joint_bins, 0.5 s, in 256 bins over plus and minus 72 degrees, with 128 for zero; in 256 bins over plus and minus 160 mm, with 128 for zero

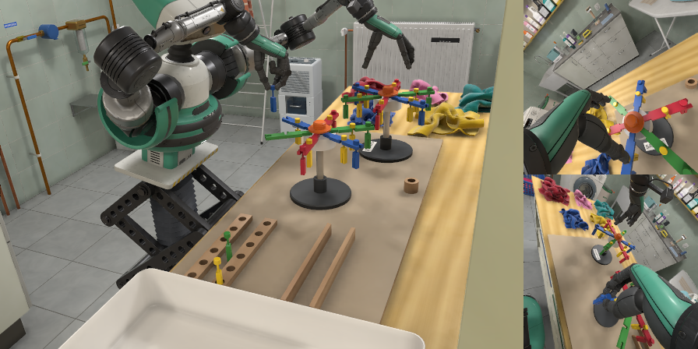R joints 148 42 -90 127 110 -69 50, 329 9 274, -1 -1 -100, 75 66 -2, 7, tips 15 36 124, 24 57 126, 6 58 125, -10 41 61, -22 40 55. L joints 117 59 -76 100 75 -92 48, 562 275 266, 0 -1 -100, -98 -18 0, 96, tips 15 12 123, 21 -106 124, 4 -106 125, -13 -107 122, -28 -104 102. Torso joints 193. Base. Camera 851 -1135 640, -40 80 -44, 91 42 -7

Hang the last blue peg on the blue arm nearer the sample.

123 123 117 137 109 139 145 0 128 128 128 128 128 128 128 128 128 128 128 128 128 128 128 128 128 128 128 128 128 128 255 128 128 128 128 128 128 128 128 128 128 128 128 128 128 128 128 128 128 128
